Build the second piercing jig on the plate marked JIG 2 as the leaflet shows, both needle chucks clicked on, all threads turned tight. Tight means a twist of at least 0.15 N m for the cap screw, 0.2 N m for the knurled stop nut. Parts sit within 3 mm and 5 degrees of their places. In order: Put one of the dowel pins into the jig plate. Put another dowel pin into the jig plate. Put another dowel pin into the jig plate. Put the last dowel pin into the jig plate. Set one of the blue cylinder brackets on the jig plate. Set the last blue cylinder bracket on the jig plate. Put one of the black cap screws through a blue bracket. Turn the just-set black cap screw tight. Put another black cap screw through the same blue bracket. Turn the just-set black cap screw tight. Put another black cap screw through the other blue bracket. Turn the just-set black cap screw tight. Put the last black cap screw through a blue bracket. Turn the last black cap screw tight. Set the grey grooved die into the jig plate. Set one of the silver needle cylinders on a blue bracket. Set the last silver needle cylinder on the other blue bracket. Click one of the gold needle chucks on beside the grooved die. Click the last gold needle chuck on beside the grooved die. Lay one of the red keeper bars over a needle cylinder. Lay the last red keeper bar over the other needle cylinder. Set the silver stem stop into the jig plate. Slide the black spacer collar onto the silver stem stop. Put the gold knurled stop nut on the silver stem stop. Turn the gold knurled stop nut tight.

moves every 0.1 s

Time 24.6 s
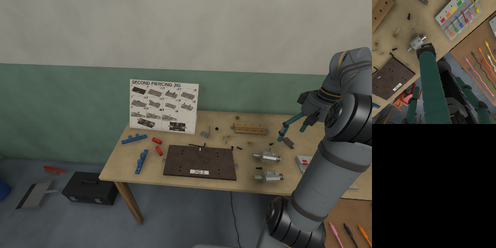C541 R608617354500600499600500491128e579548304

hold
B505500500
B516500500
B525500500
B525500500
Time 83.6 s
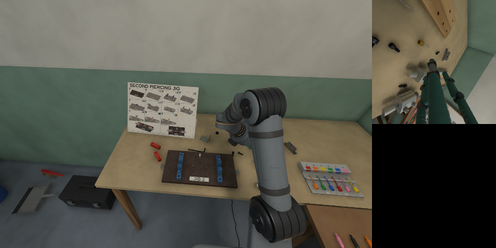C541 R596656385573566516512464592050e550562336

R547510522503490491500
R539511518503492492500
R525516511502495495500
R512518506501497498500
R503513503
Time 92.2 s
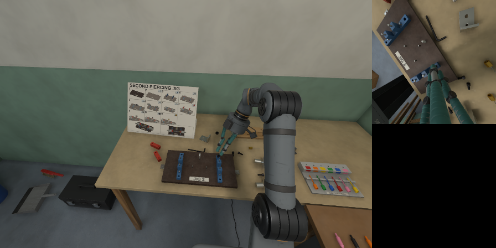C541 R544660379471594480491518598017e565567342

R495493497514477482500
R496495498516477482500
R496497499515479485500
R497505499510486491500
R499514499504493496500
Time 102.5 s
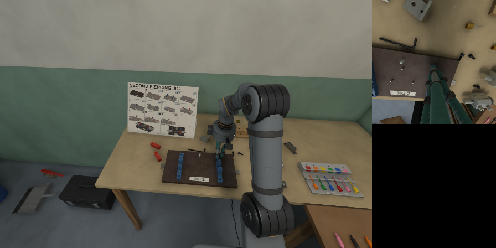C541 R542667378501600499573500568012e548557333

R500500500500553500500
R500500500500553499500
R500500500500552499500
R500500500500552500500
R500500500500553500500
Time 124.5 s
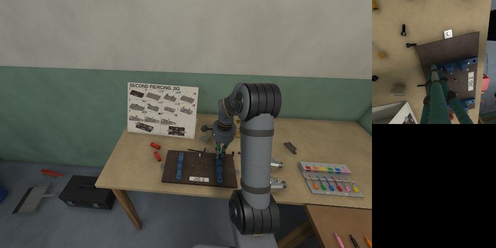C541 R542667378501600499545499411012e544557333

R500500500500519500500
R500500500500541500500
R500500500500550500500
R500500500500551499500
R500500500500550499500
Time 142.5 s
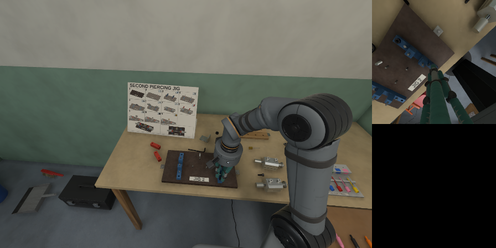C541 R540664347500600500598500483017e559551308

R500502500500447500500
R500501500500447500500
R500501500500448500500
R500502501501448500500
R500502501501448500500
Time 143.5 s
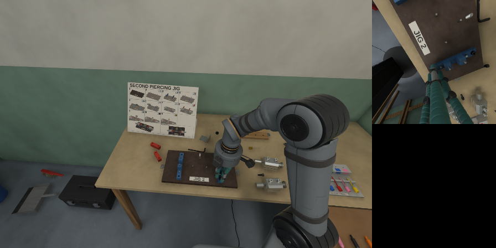C541 R540666347499600499466500594017e560552309

R500502500501447500500
R500502500501447500500
R501501499500448500500
R500501500500452500500
R500501500500470500500
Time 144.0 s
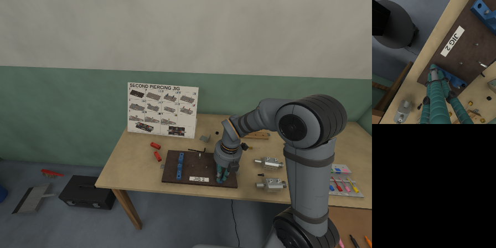C541 R540666347499600499406500533017e559552310

R500500500500489500500
hold
hold
R500500500500523500483e502502498
R500500500500545500500
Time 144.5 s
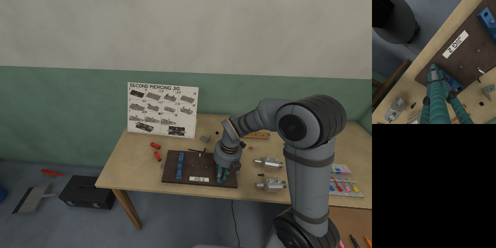C541 R540666347499600499404500529016e560552309

R500500500500552499500
R500500500499552499500
R500500500499553500500
R500500500499553500500
R500499500499552499500
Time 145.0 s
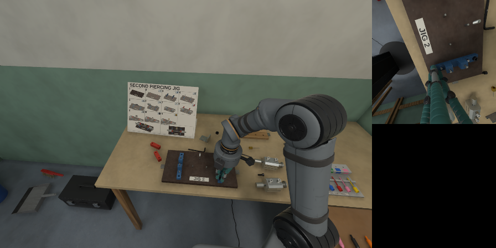C541 R540666347499600499472501596012e559552310

R500499500499552499500
R500499500499553500500
R500499500500553500500e503501498
R500499500500552499500
R500499500499552500500
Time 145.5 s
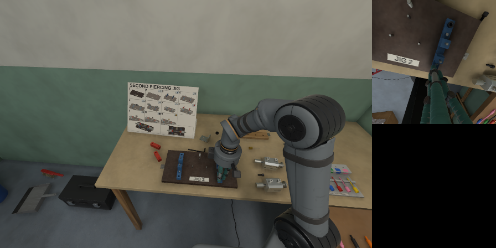C541 R540667347500600499565501576011e559552310

R500499500499553500500
R500499500500553499500
R500499500500552499500
R500499500500552500500
R500499500499553500500
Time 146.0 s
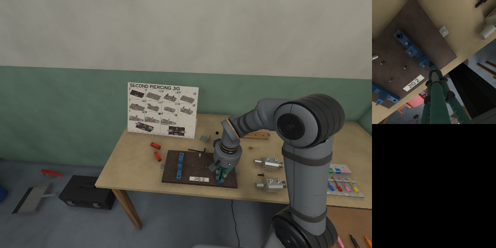C541 R540667347500600498599500486011e559552310

R500499500499553500500
R500499500499552499500
R500499500500552499500
R500499500500553499500e501501498
R500499500499553499500
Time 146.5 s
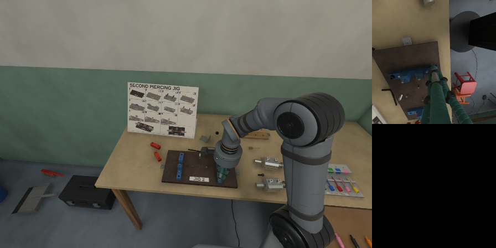C541 R540667347499600498541499409010e559551310

R500499500499552500500
R500499500500552499500
R500499500500553499500
R500499500499553499500
R500499500499552500500
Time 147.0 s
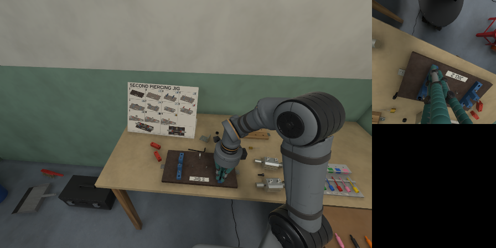C541 R540667347499600499454499411010e558551310

R500499500499549500500
R500499500499531499500
R500499500500513499510
R500499500500504500507
R500499500500498500500
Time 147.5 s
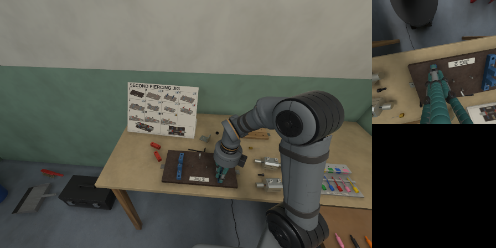C541 R540667347499600499412499452015e558550310

R501499500500479500500
R500499500500459501500
R500499500500449501500
R500500500501448500500
R500500500501448500500
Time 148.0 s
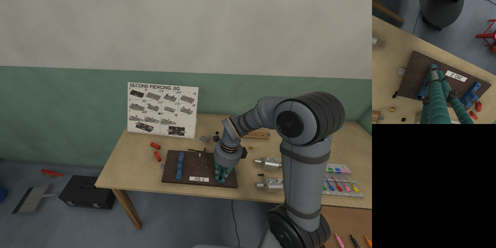C541 R540666347499600498456498410017e558551310

R500500499500448501500
R500500500500448501500
R500500500501448501500
R500500500501448501500
R500500500501448501500
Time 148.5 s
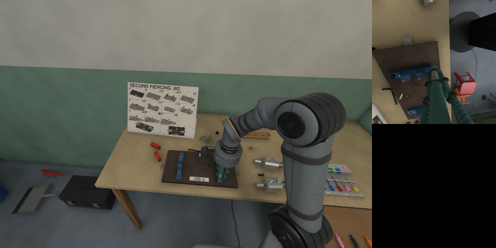C541 R540666347499600499559499419017e559551310

R500500500500448500500
R500500500500448500500
R500500500500448501500
R500500500501448501500
R500500500501448501500
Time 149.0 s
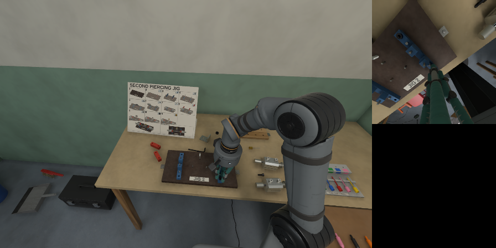C541 R540666347499600499600501505018e559551310

R500500500500448500500
R500500500500448500500e503503498
R500500500500448501500
R501500499501448501500
R500500500501448501500
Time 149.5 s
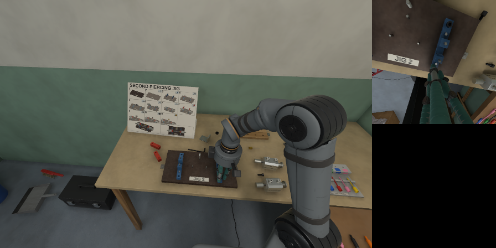C541 R540666347500600498559501581017e559552309

R499500500500448501500
R500500501500448500500
R500500501501448500500
R500500500501448501500
R500500499501448501500
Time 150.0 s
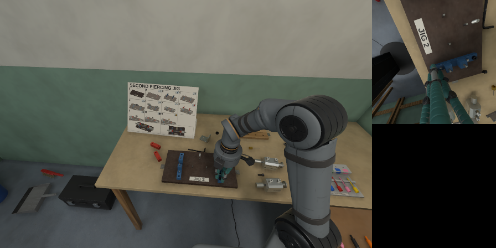C541 R540666347500600499464501593018e560552309

R500500500501448500500
R500501500500448500500
R500501500500451500500
R500501501501466501500
R500500500500483501483
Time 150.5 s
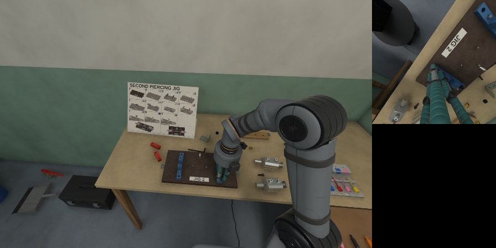C541 R540667347499600499403499523018e560552309

R500500500500493500500
hold
R500500500500499500500
hold
hold
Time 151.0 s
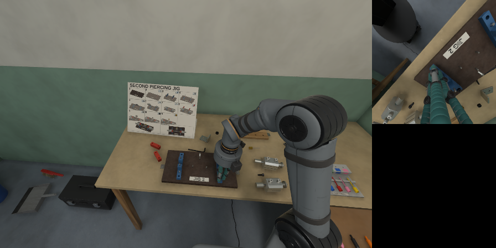C541 R540667347499600499401499516012e560552309

hold
hold
R500500500500522499500
R500500500500544499500
R500500501499552500500
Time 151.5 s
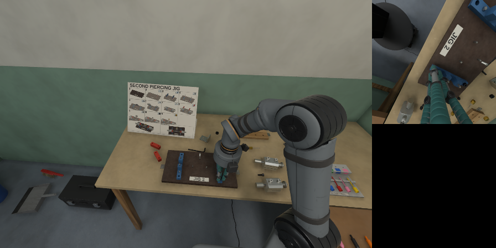C541 R540667347500600499412500547011e559552309

R500500501499553500500
R500500500499553499500
R500500500499552499500e502503499
R500500500499552500500
R500500500499553500500
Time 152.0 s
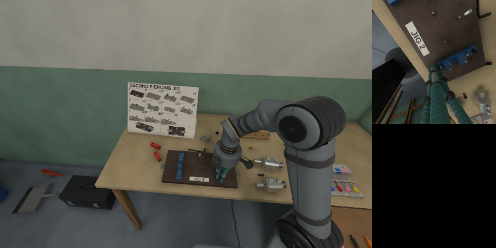C541 R540667347500600499491501600011e559553310

R500500500499553500500
R500499500499552499500
R500499500499552499500
R500499500499553499500
R500499500500553500500
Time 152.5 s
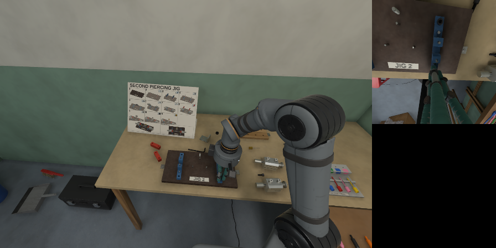C541 R540667347500600498580502561011e559552310

R500499500500552500500
R500499500499552500500
R500499500499553499500
R500499500499553499500
R500499500499552499500
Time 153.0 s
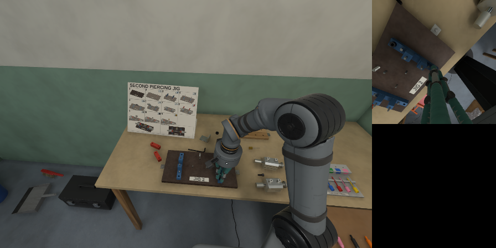C541 R540667347499600498594500466010e559552310

R500499500499552500500
R500499500499553500500
R500499500499553499500
R500499500499552499500
R500499500499552499500e501501499
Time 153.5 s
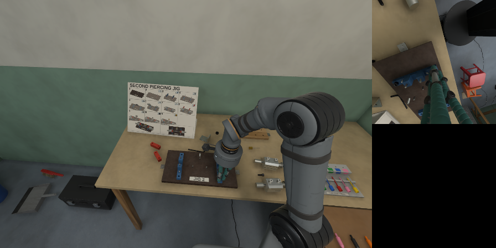C541 R540667347498600498522499403010e559551310

R500499500499552499500
R500499500500553499500
R500499500499553499500
R500499500499552499500
R500499500499549499500
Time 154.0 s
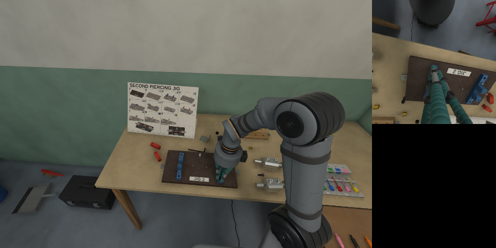C541 R540667347499600499430498428010e558551310

R500499500500532500500
R500499500500513500510
R500499500500504500507
R500499500500498500500
R500499500500479500500
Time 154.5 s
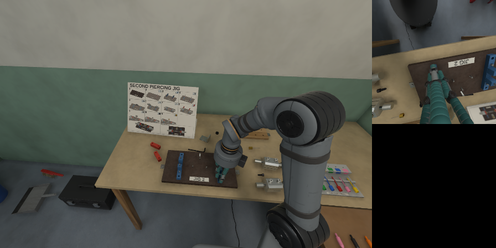C541 R540667347499600499413499451017e558550310

R500499500500458500500
R500499500500449500500
R500500500501448501500
R500500500501448501500
R501500499501448501500
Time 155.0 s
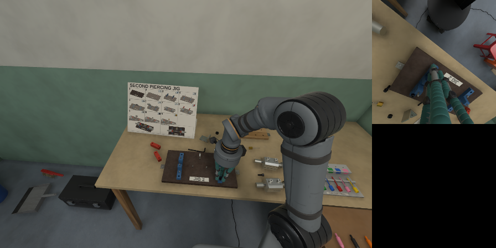C541 R540666347499600499484499401017e558551310

R500500500501448501500
R500500500501448500500
R500500500500448500500
R500500500500448501500
R500500500501448501500
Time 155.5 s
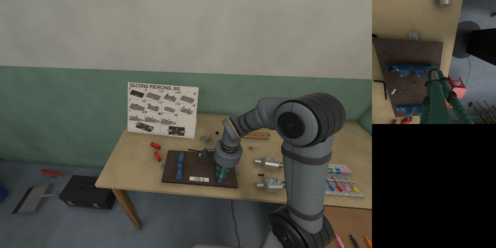C541 R540666347499600498574500433017e559551310

R500500500501448501500
R500500500501448501500
R500500500501448500500
R500500500501448500500
R500500500500448501500e503503499
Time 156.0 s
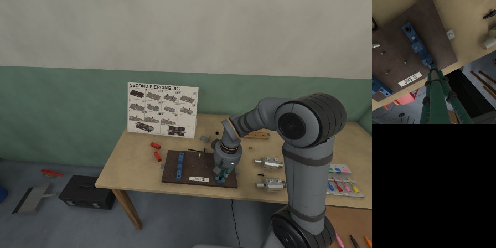C541 R540666347499600499597501525017e559551310

R500500500500448501500
R501500500501448501500
R500500500501448500500
R500500500501448500500
R499500500501448501500
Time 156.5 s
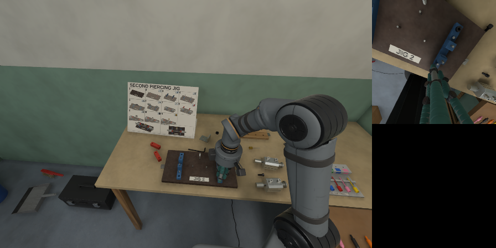C541 R540666347500600498541502591017e559552309

R500500500500448501500
R500500500501448500500
R500500501501448500500
R500500500501448500500
R500500500501448501500
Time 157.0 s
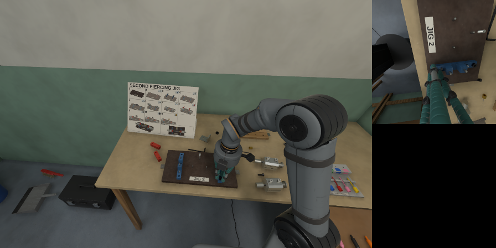C541 R540666347500600499446501584017e559552309

R500501500500448501500
R500501500500451500500
R500501500501466500500
R500500500501483500483
R500500500500493500500
